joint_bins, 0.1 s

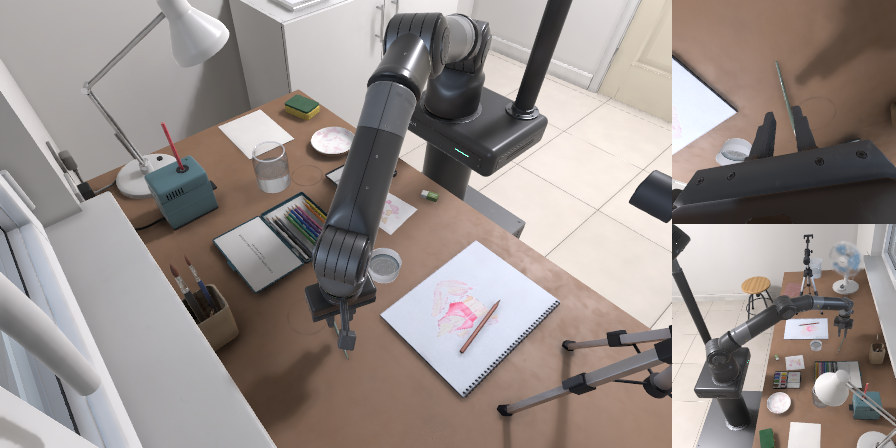R joints -23 62 10 53 -15 72 -38, 724 320 59, -5 -12 -99, 95 -32 -1, 26. Camera 962 636 754, -40 -53 -74, -78 63 -3

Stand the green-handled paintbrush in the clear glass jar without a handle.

128 130 128 127 128 127 129 59
